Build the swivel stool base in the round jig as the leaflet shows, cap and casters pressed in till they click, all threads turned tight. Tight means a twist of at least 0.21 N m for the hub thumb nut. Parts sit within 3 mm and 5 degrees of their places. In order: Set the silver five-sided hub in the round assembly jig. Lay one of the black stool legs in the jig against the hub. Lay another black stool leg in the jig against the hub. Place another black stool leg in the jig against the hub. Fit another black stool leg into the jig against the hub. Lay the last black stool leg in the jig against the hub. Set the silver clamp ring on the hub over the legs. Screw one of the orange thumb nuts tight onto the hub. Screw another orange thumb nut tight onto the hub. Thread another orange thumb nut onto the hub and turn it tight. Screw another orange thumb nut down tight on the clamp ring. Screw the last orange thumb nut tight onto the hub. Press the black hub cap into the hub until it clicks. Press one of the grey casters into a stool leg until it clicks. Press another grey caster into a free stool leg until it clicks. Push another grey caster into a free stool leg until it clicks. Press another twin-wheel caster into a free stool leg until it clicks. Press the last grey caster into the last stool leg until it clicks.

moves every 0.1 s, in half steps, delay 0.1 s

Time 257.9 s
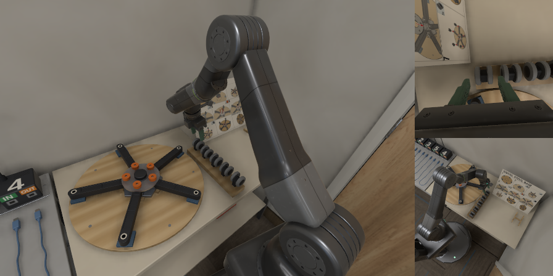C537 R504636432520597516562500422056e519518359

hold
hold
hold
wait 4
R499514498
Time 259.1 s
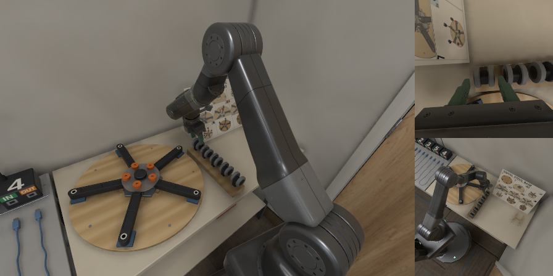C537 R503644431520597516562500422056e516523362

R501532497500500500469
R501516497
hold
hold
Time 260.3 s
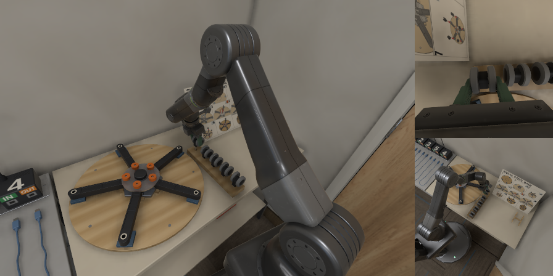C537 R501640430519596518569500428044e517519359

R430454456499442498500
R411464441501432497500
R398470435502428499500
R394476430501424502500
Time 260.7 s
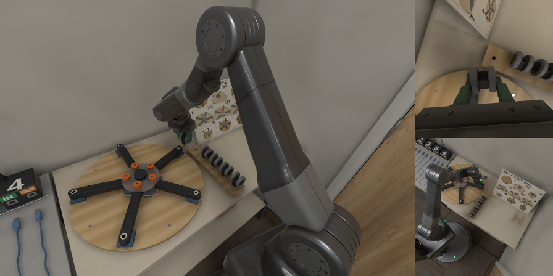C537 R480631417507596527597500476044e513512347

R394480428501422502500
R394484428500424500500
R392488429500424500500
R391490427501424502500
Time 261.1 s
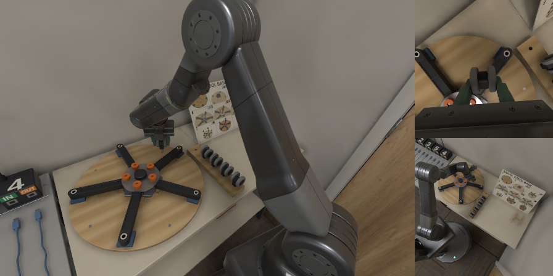C537 R459629403493596527596499526044e508510336

R393490426501424504500
R393492426501422502500
R393494426501422502500
R394498423501424502500
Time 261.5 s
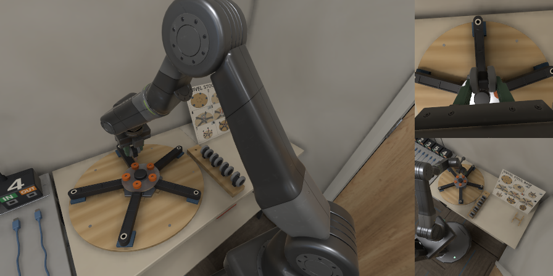C537 R435627387478596520566500575044e501512329

R396500423501424502500
R394500423499422503500
R397502425499422503500
R401506425499426503500
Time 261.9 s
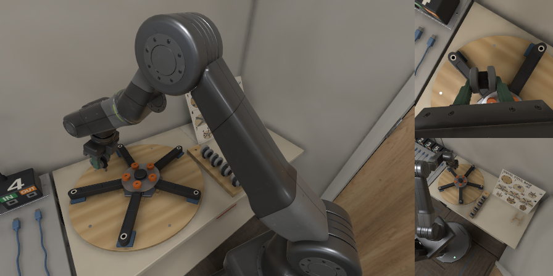C537 R412628370470595504513500599044e492518324

R409508429499430503500
R427512444499442503500
R446514459499456503500
R473518477501474502500
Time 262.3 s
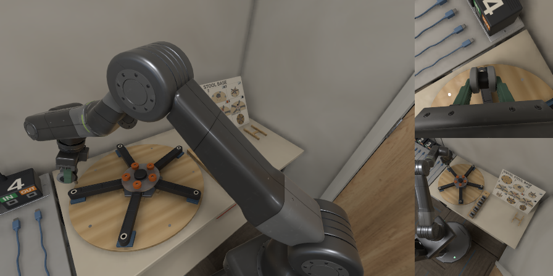C537 R395631357471595490470500595044e482529323

R491520491501490502500
R499512498
R502502499500498500500
hold
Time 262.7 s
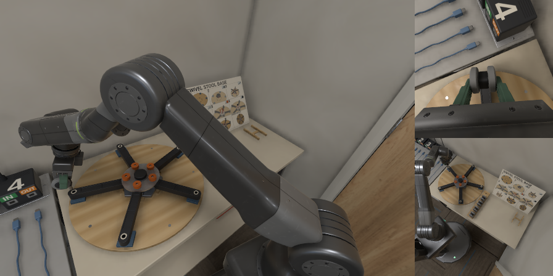C537 R393634356471595489465500594044e481531323

hold
hold
hold
R504496501
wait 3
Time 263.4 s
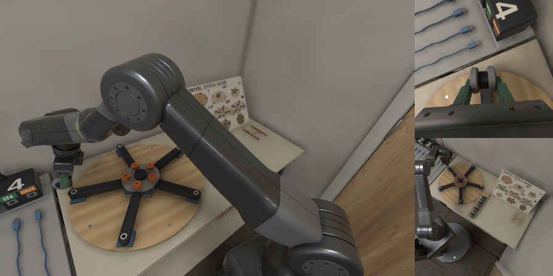C537 R393634356471595489465500594043e481531323

R504510499
R506522498
R504528499
R502528499
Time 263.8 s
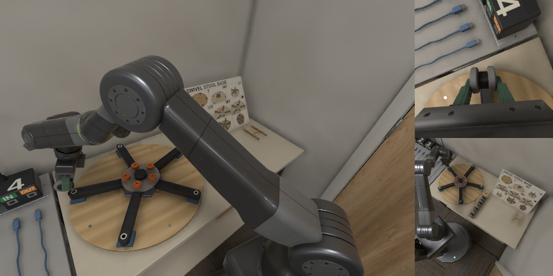C537 R394639356471595489465500594043e480533323

R502526499
R501524497
R499524498
R499528496
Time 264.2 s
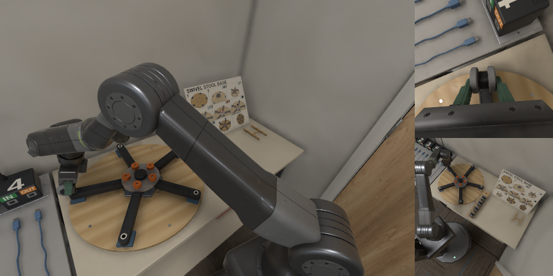C537 R394643356471595489465500594044e478536324

R497538497
R495548497
hold
hold
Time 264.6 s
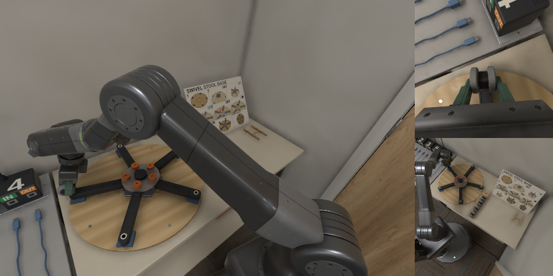C537 R394643356470595489465500593044e477537324

R497534497
R499522498
R501508497
R502496499
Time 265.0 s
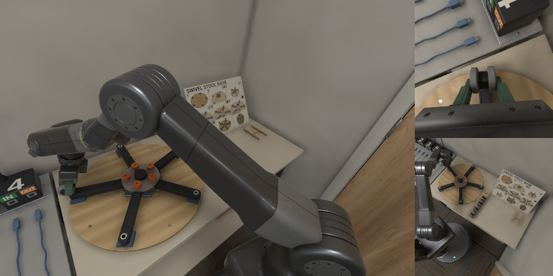C537 R394643356470595489465500593044e478536324

R502494499
hold
hold
R504494499500500500511
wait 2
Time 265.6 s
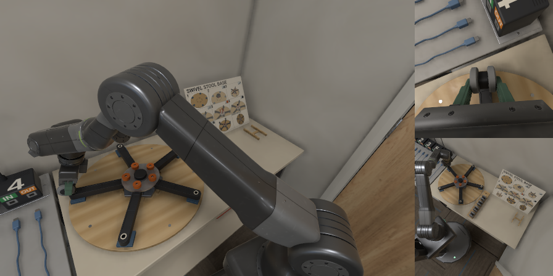C537 R394643356470595489465500594044e478535324

hold
hold
hold
R502490499
R501472497
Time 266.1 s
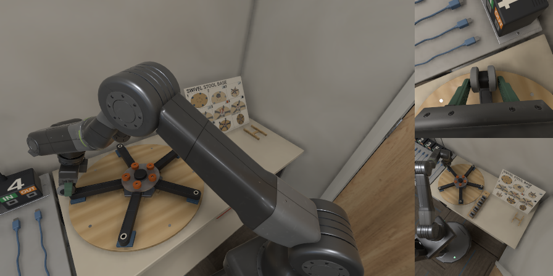C537 R394642356471595489465500594055e479534324

R502454499500502500500
R504440499
R516440503500510500500
R538454506500524500500
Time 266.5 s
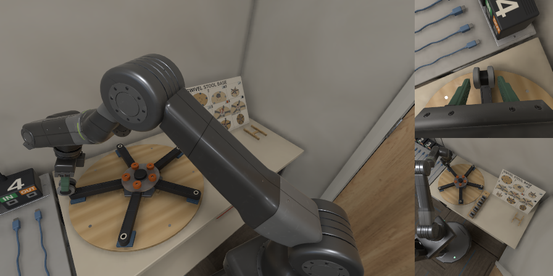C537 R395631356470595490468500595055e483528322

R567468511501538497500
R595474515501552496500
R614478519501560496500
R625482522500564494500
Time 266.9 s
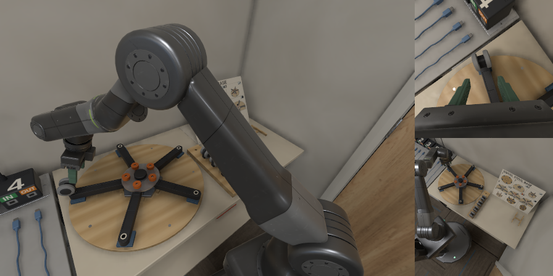C537 R410626359470595499498500600055e495514319

R629486520498566494500
R629490520498566494500
R629494520498566494500
R629496520498566494500
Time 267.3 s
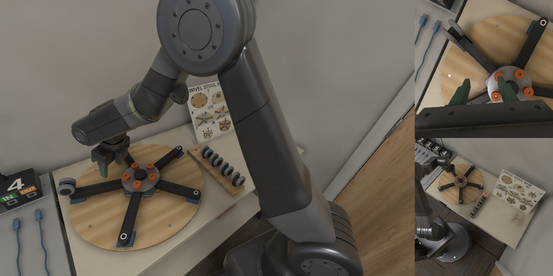C537 R441623364478597513551501586055e509502318

R630496518496566495500
R630496518497568497500
R630498518497568497500
R632502517496566495500
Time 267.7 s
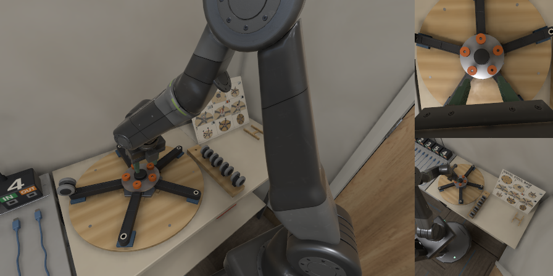C537 R466622368487597518583501555055e521495317

R630504518495566497500
R630504516495568497500
R630504516495568497500
R630506516496566499500
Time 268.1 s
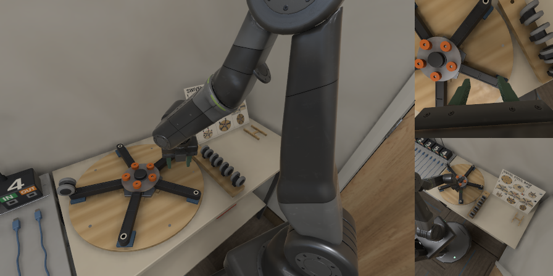C537 R494623372498598518600500508055e531491319

R628510516496566499500
R627512515496566499500
R625516515496566501500
R623520514496566501500
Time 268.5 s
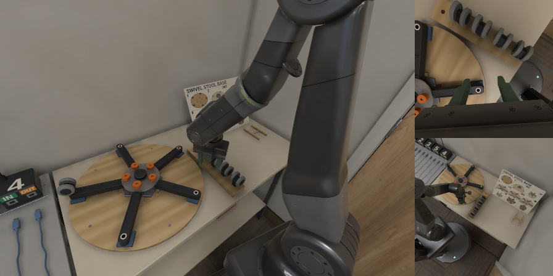C537 R522626375506599514591500460055e540490323

R609526512496560501500
R587532509496550501500
R558534508498536501500
R528534503500520500500
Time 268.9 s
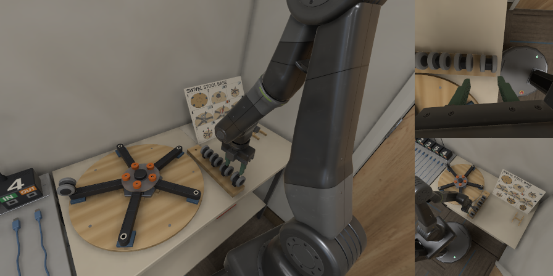C537 R544633378508599507565500424055e544492333

R509526501500508500500
hold
R500500500
hold
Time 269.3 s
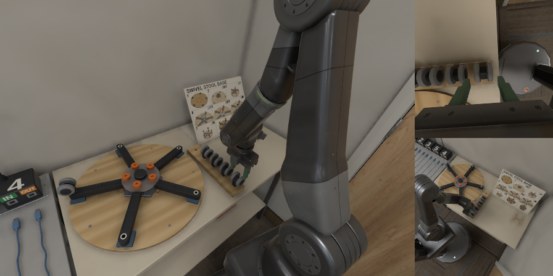C537 R545636378508599507562500422055e543494336

hold
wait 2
R499500498
R497502499
hold
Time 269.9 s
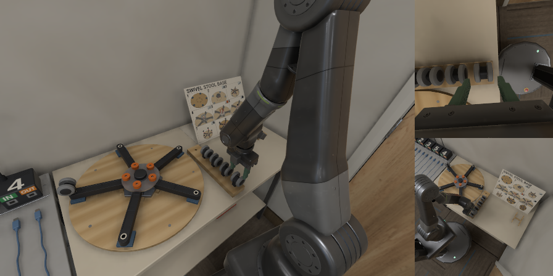C537 R545636378509599507563500422055e543494337

hold
hold
R502512499
R502528499
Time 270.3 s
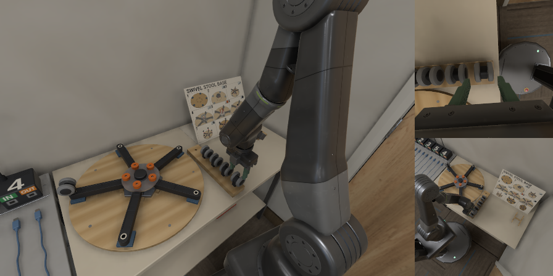C537 R545637378508599507563500422055e542495338

R502544499
R501550497
R499544498
R499532498502502499470
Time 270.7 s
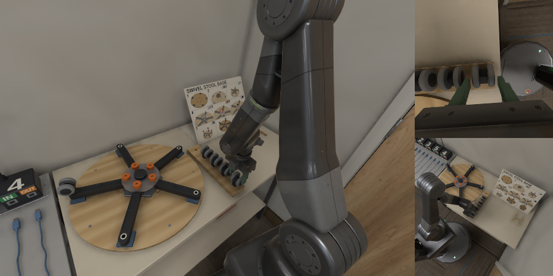C537 R545647378509599507563500422055e537501348

R501516497
R501504497500500500500
hold
hold
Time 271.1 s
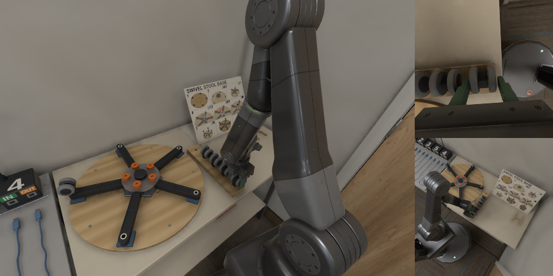C537 R545650378509599507562500422044e536503350

hold
R500496500
R500482500
R499464498500496500500
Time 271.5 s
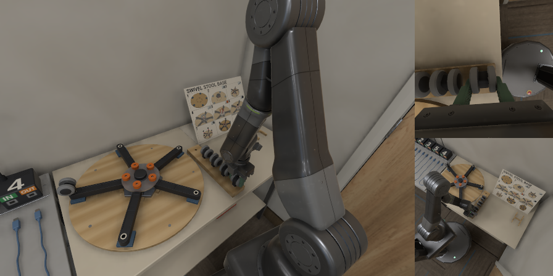C537 R545648378509599507562500422043e537502348

R494442496500476500500
R484426491500450500500
R463422478502426499500
R442428465502408499500
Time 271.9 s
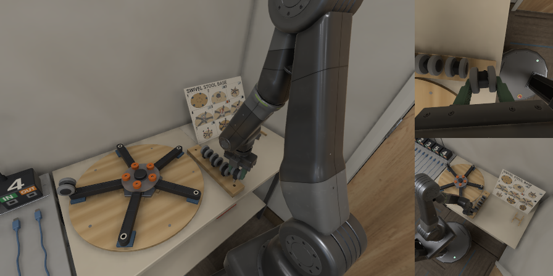C537 R541634376506599510585500447043e543492332

R425440453500400500500
R416452450500398500500
R411464447500398500500
R406472445500396500500
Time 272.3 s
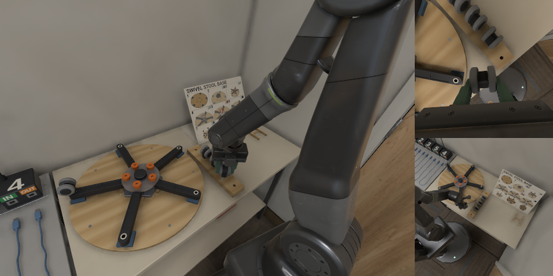C537 R524623365498599513598499521043e546486314

R405478443501396502500
R405484441501396502500
R404488439499396503500
R404490439499396503500
